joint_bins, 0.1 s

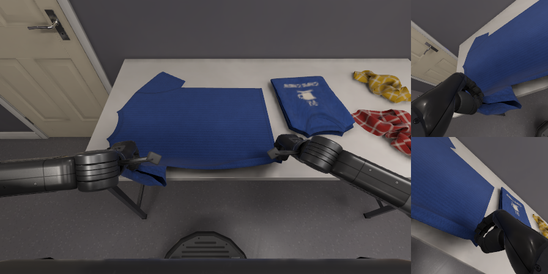R joints 23 60 -50 122 23 -65 60, 394 -259 884, 0 0 -100, 100 0 0, 0, tips 17 45 121, 21 59 125, 4 58 125, -12 52 122, -28 54 109. L joints 59 61 -89 141 22 -88 96, 327 210 946, 0 0 -100, -98 -20 0, 0, tips 13 -49 121, 18 -58 126, 4 -56 125, -12 -51 122, -28 -53 109. Torso joints 386. Base. Head 0 54. Camera 63 0 1468, 58 0 -81, 0 -100 0

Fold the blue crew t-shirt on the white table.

131 127 129 126 131 127 125 0 128 128 128 128 128 128 128 128 128 128 128 128 128 128 128 134 128 133 124 138 132 119 0 128 128 128 128 128 128 128 128 128 128 128 128 128 128 128 128 128 128 128 128 128
